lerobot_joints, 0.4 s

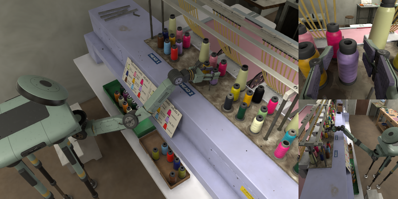R joints 40 103 -34 42 -131 60 2, 1003 -303 554, 96 -16 -25, -16 -99 0, 57. Torso joints 609. Base. Camera 184 -1057 1561, 31 59 -75, 85 -53 -7
{"j1.pos": 39.6, "j2.pos": 103.0, "j3.pos": -34.3, "j4.pos": 42.3, "j5.pos": -131.3, "j6.pos": 59.6, "j7.pos": 1.8, "grip.pos": 47, "t1.pos": 609.0, "forward.pos": 0.0, "left.pos": 0.0, "turn_left.pos": 0.0}

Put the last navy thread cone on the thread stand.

{"j1.pos": 50.8, "j2.pos": 97.5, "j3.pos": -31.7, "j4.pos": 66.2, "j5.pos": -129.9, "j6.pos": 72.1, "j7.pos": 9.7, "grip.pos": 45, "t1.pos": 608.4, "forward.pos": -0.1, "left.pos": -0.1, "turn_left.pos": 0.0}
